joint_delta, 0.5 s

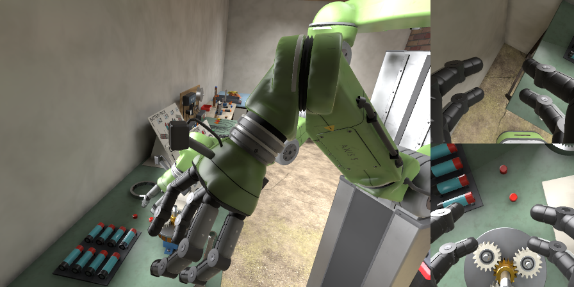R joints -11 -1 38 66 121 104 -67, 598 -209 123, 36 -38 -85, -73 -68 0, 65, tips 18 -46 146, 18 35 136, -18 34 135, -18 -34 136. L joints 0 -13 83 58 142 114 -128, 620 199 347, 57 0 -82, 0 -100 0, 39, tips 19 28 146, 18 -28 147, -18 -28 147, -18 28 146. Torso joints 815. Base. Camera 652 404 564, -32 -87 -36, -94 32 8

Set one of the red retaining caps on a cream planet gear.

R550561463453550424483468t500520484i500487495m500489495r500512495 Lt500500500i500500500m500500501r500500500 B500500500
